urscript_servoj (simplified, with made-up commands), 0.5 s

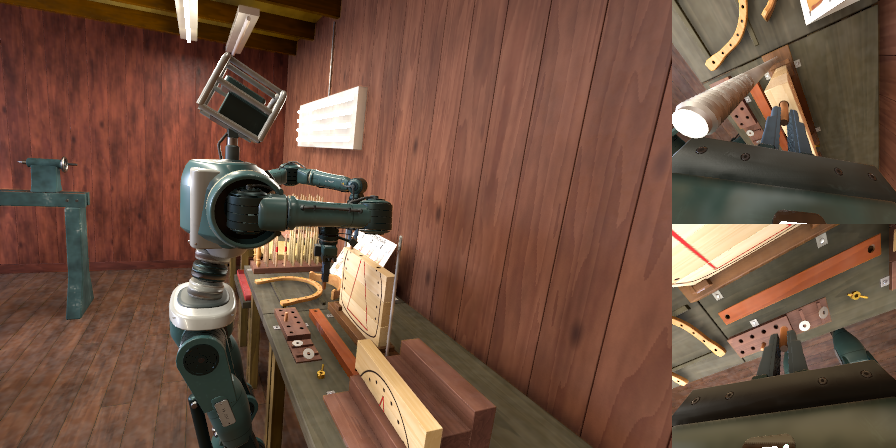R joints 90 7 -102 103 -92 78 -74, 347 50 235, -1 1 -100, -17 -98 -1, 11. L joints 101 41 -100 90 -82 87 -76, 506 209 327, 0 0 -100, 83 -56 0, 11. Torso joints 472. Base. Camera -55 -1059 653, 35 92 -19, 94 -34 8
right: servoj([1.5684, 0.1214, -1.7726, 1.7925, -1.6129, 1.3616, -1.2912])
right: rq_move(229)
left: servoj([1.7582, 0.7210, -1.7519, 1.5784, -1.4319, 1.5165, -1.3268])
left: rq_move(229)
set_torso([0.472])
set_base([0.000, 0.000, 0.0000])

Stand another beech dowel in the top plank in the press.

right: servoj([1.6933, 0.2528, -1.6577, 1.6464, -1.4507, 1.4996, -1.4487])
right: rq_move(255)
left: servoj([1.7491, 0.7194, -1.7564, 1.5751, -1.4338, 1.5088, -1.3297])
left: rq_move(255)
set_base([0.000, 0.000, -0.0001])
